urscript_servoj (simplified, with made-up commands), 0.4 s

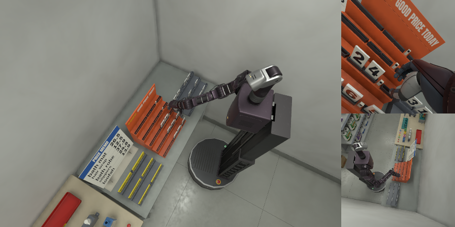R joints 15 19 -42 102 -10 -75 55, 481 -84 197, 10 -4 -99, 98 -16 11, 27, tips 13 20 104, 20 59 105, 6 59 106, -8 34 53, -18 33 48. Torso joints 874. Base. Camera 278 558 1483, 14 -42 -90, -95 -30 -1
servoj([0.2700, 0.3383, -0.7331, 1.7812, -0.1830, -1.3094, 0.9551])
rq_move(171)
set_thumb([0.013, 0.020, 0.104])
set_index([0.020, 0.059, 0.105])
set_middle([0.006, 0.059, 0.106])
set_ring([-0.008, 0.034, 0.053])
set_little([-0.018, 0.033, 0.048])
set_torso([0.874])
set_base([0.000, 0.000, 0.0000])

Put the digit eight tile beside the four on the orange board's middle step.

servoj([0.0635, 0.6002, -0.6261, 1.9168, -0.1376, -1.1322, 1.0380])
rq_move(169)
set_ring([-0.008, 0.034, 0.055])
set_little([-0.018, 0.033, 0.050])
